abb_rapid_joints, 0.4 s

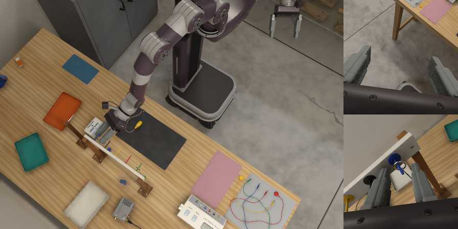R joints 101 62 25 71 1 -46 -157, -70 -817 279, -20 -90 -38, -86 34 -37, 36. L joints -20 -6 51 126 138 42 7, 334 -19 390, 41 -62 -67, -83 -55 0, 94. Torso joints 938. Base. Camera 394 -935 1554, -20 27 -94, 82 57 -1
T_ROB_R: MoveAbsJ [101.4,62.3,25.3,70.6,1.1,-45.7,-157.0], vmax, fine, tool0;
T_ROB_R: g_MoveTo 36.0;
T_ROB_L: MoveAbsJ [-20.1,-5.5,51.2,126.2,138.3,41.7,7.3], vmax, fine, tool0;
T_ROB_L: g_MoveTo 94.0;
Set_torso [937.8];
Set_base [0.0,0.0,0.0];

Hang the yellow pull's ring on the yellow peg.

T_ROB_R: MoveAbsJ [101.4,61.3,26.0,71.8,1.1,-46.7,-157.0], vmax, fine, tool0;
Set_base [0.3,0.1,0.0];
